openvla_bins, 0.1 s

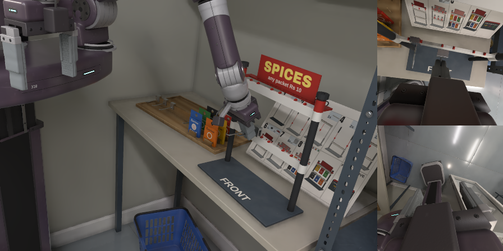R -245 -87 578, -9 91 41, -47 32 -82, 94. L 179 24 994, 33 69 64, 53 42 -73, 3. Base. Camera 601, 10 -91 -41

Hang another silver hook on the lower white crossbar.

128 128 128 128 128 128 255 129 129 127 128 128 128 0 128 128 128
